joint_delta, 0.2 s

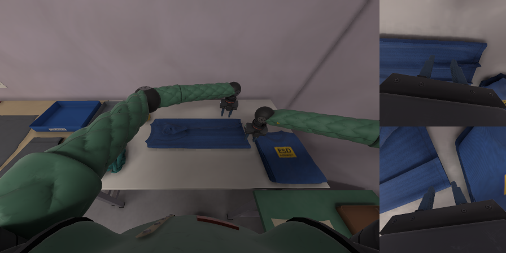R joints 71 69 -96 119 -109 73 -115, 605 -382 67, 0 0 -100, -20 -98 0, 41. L joints 75 -1 -93 67 77 -82 59, 804 -263 86, -1 1 -100, -19 -98 0, 40. Torso joints 768. Base. Head 0 49. Camera 143 -7 723, 65 0 -76, 0 -100 0

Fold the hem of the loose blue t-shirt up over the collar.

R499496494495497494446500 L490447501433491508541500 B500500500
